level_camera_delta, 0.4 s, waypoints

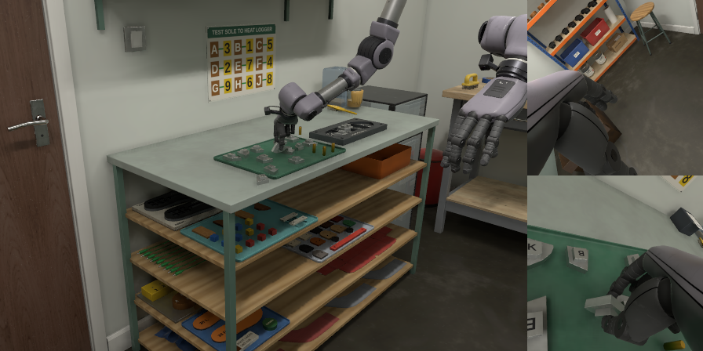R 64 495 1633, 0 100 0, -16 0 99, 5, tips 14 33 124, 22 63 125, 5 44 65, -12 41 57, -27 39 52. L 363 256 786, 0 100 0, 84 0 55, 96, tips 15 12 123, 26 -105 124, 5 -106 125, -16 -106 122, -40 -102 103. Base. Camera 1389, 0 35 94, 100 -1 0

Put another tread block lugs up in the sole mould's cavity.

R500486500500500500495t503513496i499486495m500501498r500501499l500501499 L500500500
